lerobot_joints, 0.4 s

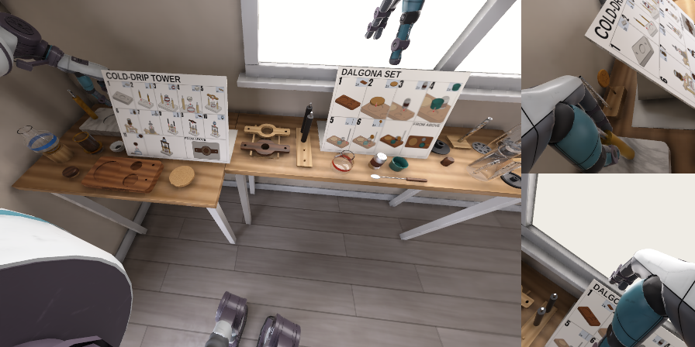R joints 117 38 -61 103 68 -88 40, 781 -78 382, -1 1 -100, 94 34 0, 119, tips 21 -14 152, 30 130 154, 6 130 155. L joints -22 96 38 62 137 -67 -77, 605 804 131, -2 0 -100, -75 66 1, 10, tips 21 -36 153, 23 -78 155, 9 -56 79. Torso joints 377. Base. Camera 220 25 554, 52 19 -83, 35 -94 0
{"right_j1.pos": 117.2, "right_j2.pos": 38.0, "right_j3.pos": -61.2, "right_j4.pos": 102.9, "right_j5.pos": 68.1, "right_j6.pos": -88.1, "right_j7.pos": 39.7, "right_grip.pos": 100, "right_thumb_x.pos": 21.3, "right_thumb_y.pos": -13.6, "right_thumb_z.pos": 151.9, "right_index_x.pos": 29.9, "right_index_y.pos": 129.6, "right_index_z.pos": 153.6, "right_middle_x.pos": 5.8, "right_middle_y.pos": 130.3, "right_middle_z.pos": 154.5, "left_j1.pos": -21.7, "left_j2.pos": 96.1, "left_j3.pos": 37.5, "left_j4.pos": 62.2, "left_j5.pos": 137.1, "left_j6.pos": -66.9, "left_j7.pos": -77.3, "left_grip.pos": 9, "left_thumb_x.pos": 21.4, "left_thumb_y.pos": -36.4, "left_thumb_z.pos": 152.8, "left_index_x.pos": 23.3, "left_index_y.pos": -77.9, "left_index_z.pos": 154.9, "left_middle_x.pos": 8.6, "left_middle_y.pos": -55.9, "left_middle_z.pos": 78.5, "t1.pos": 377.4, "forward.pos": 0.0, "left.pos": 0.0, "turn_left.pos": 0.0}

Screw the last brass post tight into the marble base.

{"right_j1.pos": 117.2, "right_j2.pos": 38.0, "right_j3.pos": -61.2, "right_j4.pos": 102.9, "right_j5.pos": 68.1, "right_j6.pos": -88.1, "right_j7.pos": 39.7, "right_grip.pos": 100, "right_thumb_x.pos": 21.2, "right_thumb_y.pos": -13.5, "right_thumb_z.pos": 151.9, "right_index_x.pos": 30.0, "right_index_y.pos": 129.5, "right_index_z.pos": 153.6, "right_middle_x.pos": 5.7, "right_middle_y.pos": 130.2, "right_middle_z.pos": 154.5, "left_j1.pos": -14.3, "left_j2.pos": 83.0, "left_j3.pos": 44.1, "left_j4.pos": 79.5, "left_j5.pos": 101.9, "left_j6.pos": -53.9, "left_j7.pos": -27.5, "left_grip.pos": 13, "left_thumb_x.pos": 22.2, "left_thumb_y.pos": -33.8, "left_thumb_z.pos": 152.8, "left_index_x.pos": 23.3, "left_index_y.pos": -82.1, "left_index_z.pos": 154.0, "left_middle_x.pos": 8.6, "left_middle_y.pos": -55.7, "left_middle_z.pos": 78.3, "t1.pos": 377.3, "forward.pos": 0.1, "left.pos": 0.0, "turn_left.pos": 0.0}
